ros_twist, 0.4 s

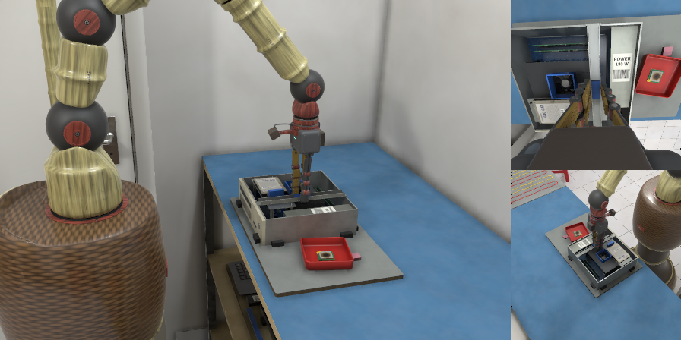R 559 50 104, 0 0 -100, 5 -100 0, 20. Camera 184 -1145 686, 19 90 -39, 98 -20 1

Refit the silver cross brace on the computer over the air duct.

twist: {linear: {x: -0.001, y: 0.001, z: -0.013}, angular: {x: -0.01, y: 0.00, z: 0.00}}
gripper: {position: 0.011}
